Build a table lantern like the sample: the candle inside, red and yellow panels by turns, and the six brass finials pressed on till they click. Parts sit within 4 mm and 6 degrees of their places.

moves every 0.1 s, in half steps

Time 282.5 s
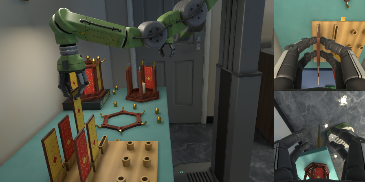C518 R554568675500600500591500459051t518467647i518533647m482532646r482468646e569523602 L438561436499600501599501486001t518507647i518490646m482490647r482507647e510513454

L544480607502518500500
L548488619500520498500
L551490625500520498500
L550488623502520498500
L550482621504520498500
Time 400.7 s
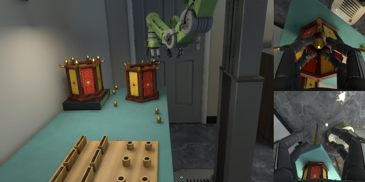C518 R567568662500600500585500448051t518467647i518533647m482532646r482468646e572525587 L517563582493600498540501408028t518524646i518480646m482483646r482515646e545523513

Lt500510500i500489500
L502498496t500501500i500491500m500496500
L502484496t500495500
L502468498t500493500i500496501
L500458498i500503500
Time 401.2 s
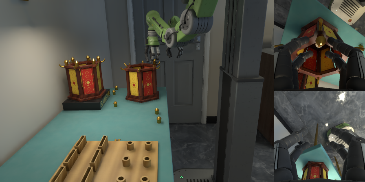C518 R567568662500600500585500448051t518467647i518533647m482532646r482468646e572525587 L517559582493600498540501408038t518524646i518470646m482478646r482523647e545522514

L502460496i500507500
L502474496i500507500
hold
hold
Lt500498500i500502500m500502500r500497500
Lt500496500i500505500m500504500r500495500
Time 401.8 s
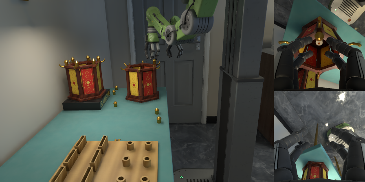C518 R567568662500600500585500448051t518467647i518533647m482532646r482468646e572525587 L517555582493600498540501408030t518522646i518477646m482478646r482522647e545519514

Lt500496500
Lt500496500i500505500m500504500r500495500
Lt500496500i500505500m500504500r500495500
Lt500496500i500505500m500504500r500495500
Lt500496500i500505500m500504500r500495500
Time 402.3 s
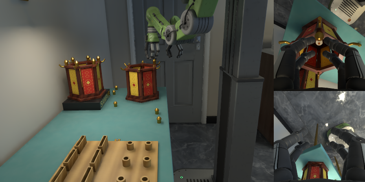C518 R567568662500600500585500448051t518467647i518533647m482532646r482468646e572525587 L517555582493600498540501408016t518516646i518484646m482483646r482515647e545519514

Lt500496500i500505500m500504500r500495500
Lt500496500i500505500m500504500r500495500
Lt500496500i500505500m500504500r500495500
Re500502502 Lt500496500i500505500m500504500r500495500e500490500
Lt500496500i500505500m500504500r500495500
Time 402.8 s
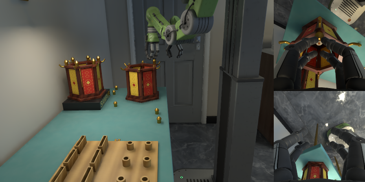C518 R567568662500600500585500448051t518467647i518533647m482532646r482468646e572525587 L517555582493600498540501408003t518510646i518491647m482489646r482508647e545518514

Lt500496500i500505500m500504500r500496500
Lt500496500m500504500
Lt500496500i500500499m500504500
L502506496t500496498i500508496m500507497r500492496
L502512496t500495497i500510495m500508496r500490495
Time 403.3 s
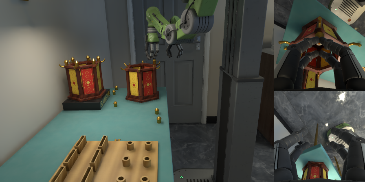C518 R567568662500600500585500448051t518467647i518533647m482532646r482468646e572525587 L517555582493600498540501408000t518505647i518494646m482493647r482506647e545518514

L502518496i500510496
L502526496
L502532494t500495498i500509497
L501536492
L499536492
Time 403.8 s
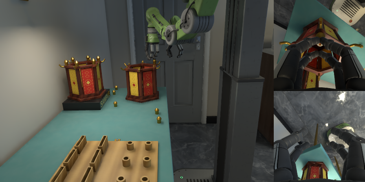C518 R568568662500600500585501448051t518467647i518533647m482532646r482468646e572525587 L517556583494600500540503408000t518507646i518494645m482493646r482505646e545519514

L499534492
L501524492
L501514492
L501504492
L503494492t500495498i500508497m500507497
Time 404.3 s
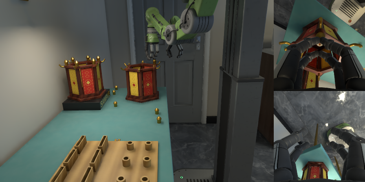C518 R567568662500600500585500448051t518467647i518533647m482532646r482468646e572526588 L517556583494600499540501408000t518507646i518495646m482493646r482505646e545519514

L504492494t500500499i500502499m500501498r500498498
Lt500509500i500491500m500492500r500509500
Lt500515501i500483501m500485501r500517501
Lt500514501i500483501m500486501r500517501
hold
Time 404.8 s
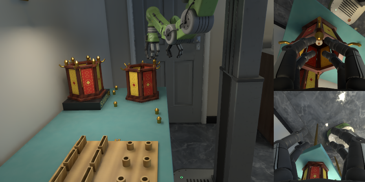C518 R567568662500600500585500448051t518467647i518533647m482532646r482468646e572525587 L517555582494600498540501408022t518520647i518482647m482481647r482517647e545518514

hold
hold
L502502496
L502514496
L502528496
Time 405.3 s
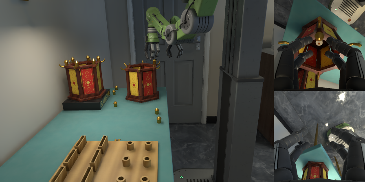C518 R567568662500600500585500448051t518467647i518533647m482532646r482468646e572525587 L517556582493600498540501408030t518523647i518477647m482477647r482523647e545519514

L502536498
L502534498
L502522498
hold
hold
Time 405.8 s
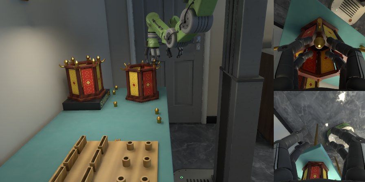C518 R567568662500600500585500448051t518467647i518533647m482532646r482468646e572525587 L517563582493600498540501408030t518523647i518477647m482477647r482523647e545522513

Lt500497500i500503500m500503500r500497500
Lt500494500i500505500m500505500r500494500
Li500505500
Lt500494500i500505500m500505500r500494500
Lt500495500i500505500m500505500r500495500
Li500505500m500505500
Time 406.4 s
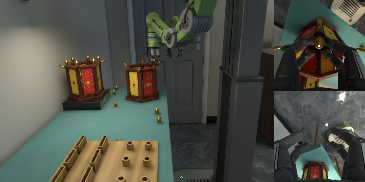C518 R567568662500600500585500448051t518467647i518533647m482532646r482468646e572525587 L517563582493600498540501408016t518515647i518483647m482483647r482516647e545522513

Lt500490496i500515494m500514495r500485494
Lt500479489i500530484m500528485r500471484
Lt500475487i500534480m500530482r500469481
L502496498t500482490i500526486m500517490r500483490
L502492498t500489495i500517493m500507497r500493497
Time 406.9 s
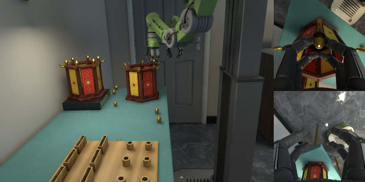C518 R567568662500600500585500448051t518467647i518533647m482532646r482468646e572525587 L517563582493600498540501408011t518513646i518486646m482494643r482504642e545522513

L502490498
L502492496t500485493i500522490m500512494r500488494
Lt500483492i500524488m500515492r500485492
Lt500482492i500525488m500516492r500484492
L504496498
Lm500515492r500485492
Lt500486494i500520491m500511495r500489495
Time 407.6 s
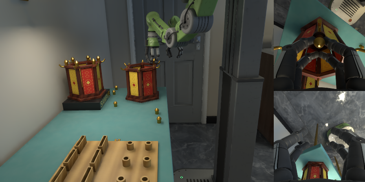C518 R567568662500600500585500448051t518467647i518533647m482532646r482468646e572525587 L517562582493600498540501408012t518513646i518486646m482494643r482504643e545522513

L502502498t500489496i500515494m500506498r500494498
L502506498t500493498i500510497m500503499r500497499
Lt500497499i500504499m500502499r500498499
Lt500500499i500500499m500500499r500500499
Lt500501499i500499499m500500499r500501499
Lt500501499i500499499m500499499
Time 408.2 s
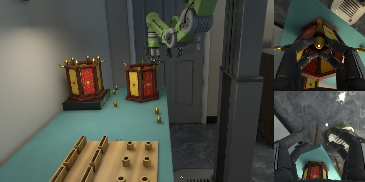C518 R567568662500600500585500448051t518467647i518533647m482532646r482468646e572525587 L517563582493600498540501408016t518515646i518483646m482492643r482506643e545522513

Lt500502500i500498500m500498500r500502500
Lt500506500i500495500m500493501r500508501
Lt500508500i500492500m500488502r500514502
Li500494500m500488502r500514502
Lm500491502r500510502
Lm500495502r500506502
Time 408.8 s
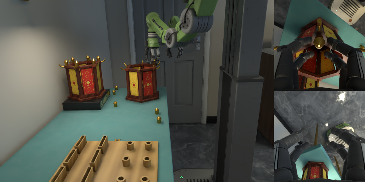C518 R567568662500600500585500448051t518467647i518533647m482532646r482468646e572525587 L517563582493600498540501408032t518524646i518476646m482479645r482520645e545522513

Lm500497501
hold
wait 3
L502496498
L502482498
L502464496
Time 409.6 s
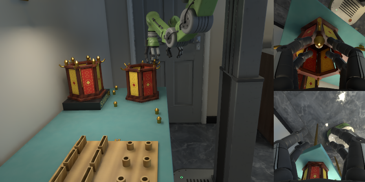C518 R567568662500600500585500448051t518467647i518533647m482532646r482468646e572525587 L517561582493600498540501408032t518524646i518476646m482477646r482523647e545522513

L495448490
L487444483500502500500
L463464463500508500500
L439492440498514500500
L416508422498516502500
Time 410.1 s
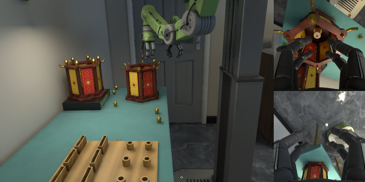C518 R567568662500600500585500448051t518467647i518533647m482532646r482468646e572525587 L508553573493600498534501406032t518524646i518476646m482477646r482523647e542518510

L405508413498518502500
L403508409498518502500
L405510409498520502500
L407524411498520502500
L411542414498520504500
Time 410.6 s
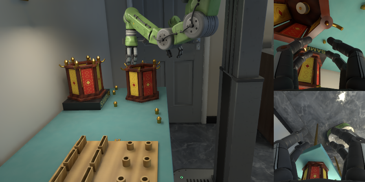C518 R567568662500600500585500448051t518467647i518533647m482532646r482468646e572525587 L482557550492600499517500401032t518524646i518476646m482477646r482523647e534522497

L418568426498520506500
L425588439498520506500
L433602457498520506500
L438610472501520508500
L437612487501522508500
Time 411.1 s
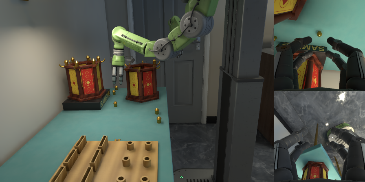C518 R567568662500600500585500448051t518467647i518533647m482532646r482468646e572525587 L463582538487599500499500400032t518524646i518476646m482477646r482523647e530532489

L438608497501522510500
L452594502503516508500
L472578504502508506500
L490544503
L500518500
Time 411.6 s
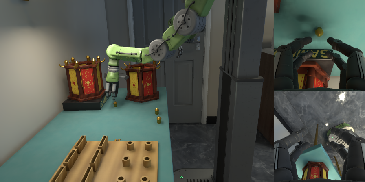C518 R567568662500600500585500448051t518467647i518533647m482532646r482468646e572525587 L454602539484599501489499401032t518524646i518476646m482477646r482523647e525532490

L502504500
Le500474502
Le500474502
Le500474500
hold
hold
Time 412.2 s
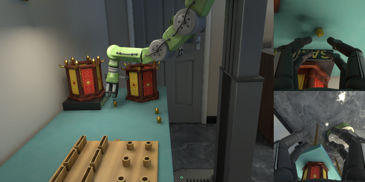C518 R567568662500600500585500448051t518467647i518533647m482532646r482468646e572525587 L454602539483599502489500401032t518524646i518476646m482477646r482523647e525533490

L504508498
L504520498
L504538498
L502548496502502502500
L502542496
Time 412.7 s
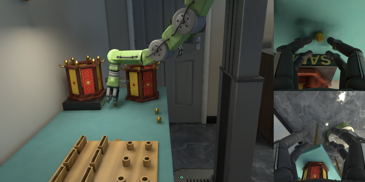C518 R567568662500600500585500448051t518467647i518533647m482532646r482468646e572525587 L454609539483599502488500401032t518524646i518476646m482477646r482523647e524533490

L502528496
L502512498
L502504498
hold
Lt500498500i500502500m500502500r500497500
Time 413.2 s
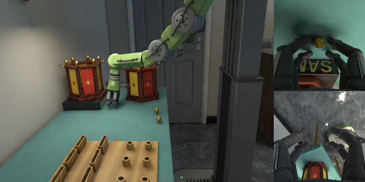C518 R567568662500600500585500448051t518467647i518533647m482532646r482468646e572525587 L454613539482598503488500401032t518524646i518476646m482477646r482523647e524533490

Lt500496500i500504500m500504500r500495500
Lr500495500
Lt500496500i500504500m500504500r500495500
Lt500496500i500504500m500504500r500495500
Li500504500m500504500r500495500
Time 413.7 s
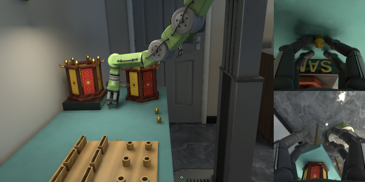C518 R567568662500600500585500448051t518467647i518533647m482532646r482468646e572525587 L454613539482598503488500401022t518519646i518481646m482481646r482517647e524533490

Lt500496500i500504500m500504500r500495500
Lt500496500i500504500m500504500r500495500
Li500504500m500504500r500495500
Lt500501500i500499500m500504500r500495500
Lm500504500r500495500
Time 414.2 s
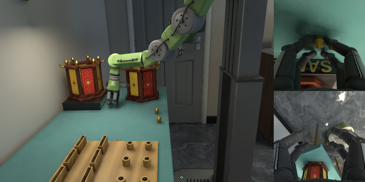C518 R567568662500600500585500448051t518467647i518533647m482532646r482468646e572525587 L454613539482598503488500401016t518516647i518483647m482487646r482510647e524533490

Lm500504500r500495500
Lm500504500r500495500
Lm500504500
Lm500504500
Lm500505500
Lt500495499i500508498m500507497r500491496
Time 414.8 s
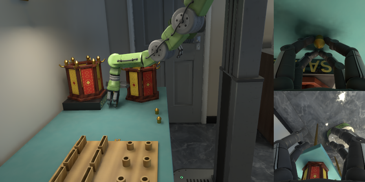C518 R567568662500600500585500448051t518467647i518533647m482532646r482468646e572525587 L454613539482598503488500401019t518517646i518482647m482492647r482506647e524533490

Lt500485494i500521491m500520489r500478488
Lt500499500i500501500m500503499r500499499
Lt500494498i500509497m500513495r500487494
Lt500486494i500519491m500523488r500477487
Lt500479490i500529485m500532480r500468479
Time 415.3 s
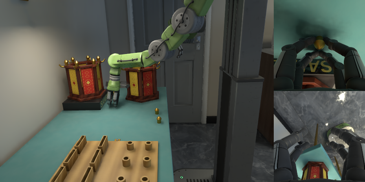C518 R567568662500600500585500448051t518467647i518533647m482532646r482468646e572525587 L454613539482598503488500401012t518514646i518486646m482494647r482505647e524533490

L502494498i500529484r500468478
L502480498t500480490i500529485m500533479r500467478
L502462500t500489494i500517491m500531481r500471481
L500452500t500487494i500519490m500532480r500469480
L502456498t500503504i500495505m500501500r500499500
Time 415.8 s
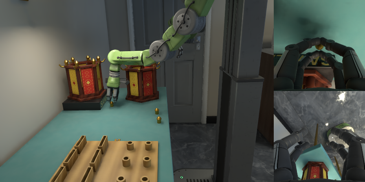C518 R567568662500600500585500448051t518467647i518533647m482532646r482468646e572525587 L454607539482598503488501401000t518506643i518496642m482495646r482504647e525533489

L502472498i500496505r500499500
Lt500500503i500498504m500502500r500499500
Lt500496500i500502501r500498499
L500498498t500495498i500506497m500509496r500491496
Lt500486493i500520490m500523488r500478488
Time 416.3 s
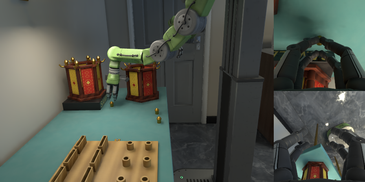C518 R567568662500600500585500448051t518467647i518533647m482532646r482468646e572525587 L454604539482598503488500401000t518506646i518494646m482494647r482506648e525533489

Lt500485491i500523487m500526485r500475485
L500496498t500489495i500517492m500520490r500481490
L494488498500500506500t500497497i500507495m500510494r500490493
L484480501501500512500t500510500i500492500m500493498r500508498
L480484501501500514500t500519501i500481501m500481500r500519500
L480490501501500512500t500518501i500480502m500480501r500520501
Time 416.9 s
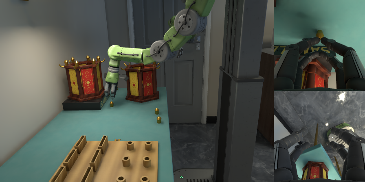C518 R567568662500600500585500448051t518467647i518533647m482532646r482468646e572525587 L451601539476597503488500401009t518514646i518489645m482490645r482511645e526534489

L488498501501500508500r500515501
L496502500t500504500i500494500m500493500
Lm500498500r500502500
Lt500499500
Lt500499500r500499500
Lm500501500
L502500498t500499500i500501500
